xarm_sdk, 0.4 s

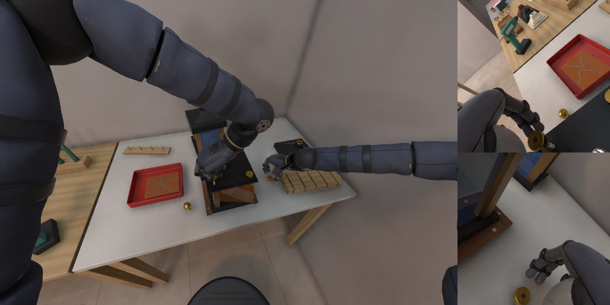R 548 -186 38, 0 1 -100, 89 45 1, 37, tips 15 21 124, 24 73 125, 6 73 125, -9 40 66, -21 39 60. L 417 46 216, 0 0 -100, 19 -98 0, 18, tips 14 -30 124, 23 -63 125, 6 -64 125, -10 -43 56, -22 -42 51. Base. Head 0 45. Camera 132 0 589, 71 0 -70, 0 -100 0
right.set_servo_cartesian([548.0, -185.9, 38.2, 179.7, -0.3, 116.8])
right.set_gripper_position(329)
right.move_thumb(14.7, 20.6, 123.9)
right.move_index(24.0, 72.8, 125.4)
right.move_middle(6.0, 72.6, 125.0)
right.move_ring(-9.5, 40.0, 65.7)
right.move_little(-21.2, 38.8, 59.6)
left.set_servo_cartesian([416.5, 45.9, 215.9, 179.9, 0.0, 11.0])
left.set_gripper_position(163)
left.move_thumb(14.1, -30.0, 124.0)
left.move_index(23.5, -62.5, 125.3)
left.move_middle(6.1, -64.1, 125.0)
left.move_ring(-10.2, -42.8, 56.0)
left.move_little(-22.1, -41.9, 50.9)
base.move(0.0, 0.0, 0.0)
head.move(0.1, 44.8)

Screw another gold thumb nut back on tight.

right.set_servo_cartesian([547.8, -186.0, 38.3, 179.7, -0.3, 116.8])
right.set_gripper_position(327)
right.move_thumb(14.8, 20.4, 123.9)
right.move_middle(6.8, 72.9, 124.9)
right.move_ring(-9.5, 40.0, 65.8)
right.move_little(-20.5, 38.9, 59.1)
left.set_servo_cartesian([417.6, 46.5, 201.2, 179.9, 0.0, 11.0])
left.set_gripper_position(34)
left.move_thumb(15.8, -40.9, 121.0)
left.move_index(22.3, -55.8, 123.3)
left.move_middle(6.0, -59.8, 123.8)
left.move_ring(-10.4, -43.2, 56.4)
left.move_little(-21.7, -41.6, 51.5)
head.move(0.1, 44.9)
